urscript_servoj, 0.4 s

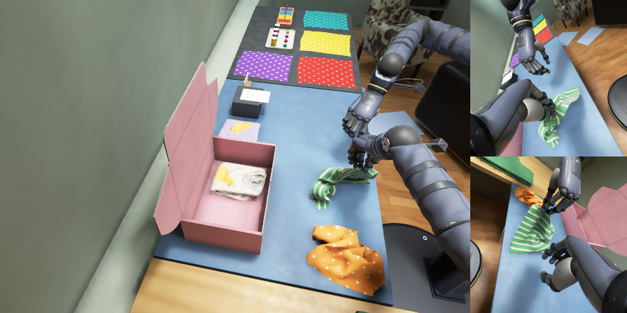R joints 77 60 -82 128 77 -55 9, 429 -129 930, 0 0 -100, 51 86 0, 25, tips 13 26 123, 26 66 128, 3 66 126, -13 64 122, -29 68 110. L joints 88 43 -89 117 93 -54 -8, 433 38 953, 0 0 -100, -17 99 0, 0, tips 15 -39 126, 22 -53 126, 5 -51 127, -13 -47 122, -28 -49 110. Torso joints 657. Base. Camera 688 649 1588, 14 -66 -73, -98 -19 -1
servoj([1.3438, 1.0521, -1.4236, 2.2260, 1.3524, -0.9630, 0.1575]) # right
rq_move(189) # right
set_thumb([0.013, 0.026, 0.123]) # right
set_index([0.026, 0.066, 0.128]) # right
set_middle([0.003, 0.066, 0.126]) # right
set_ring([-0.013, 0.064, 0.122]) # right
set_little([-0.029, 0.068, 0.110]) # right
servoj([1.5289, 0.7508, -1.5496, 2.0395, 1.6266, -0.9397, -0.1443]) # left
rq_move(255) # left
set_thumb([0.015, -0.039, 0.126]) # left
set_index([0.022, -0.053, 0.126]) # left
set_middle([0.005, -0.051, 0.127]) # left
set_ring([-0.013, -0.047, 0.122]) # left
set_little([-0.028, -0.049, 0.110]) # left
set_torso([0.657])
set_base([0.000, 0.000, 0.0000])

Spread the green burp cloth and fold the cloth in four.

servoj([1.3321, 1.1109, -1.4156, 2.2120, 1.4278, -0.9439, 0.0327]) # right
rq_move(144) # right
set_thumb([0.014, 0.018, 0.124]) # right
set_index([0.023, 0.075, 0.127]) # right
set_middle([0.004, 0.075, 0.126]) # right
set_ring([-0.012, 0.075, 0.121]) # right
set_little([-0.028, 0.076, 0.109]) # right
servoj([1.5881, 0.6984, -1.5029, 2.0251, 1.6721, -0.9949, -0.0915]) # left
set_thumb([0.021, -0.085, 0.102]) # left
set_index([0.018, -0.027, 0.114]) # left
set_middle([0.005, -0.036, 0.119]) # left
set_ring([-0.013, -0.048, 0.122]) # left
set_little([-0.028, -0.050, 0.110]) # left
set_base([0.000, 0.000, -0.0001])
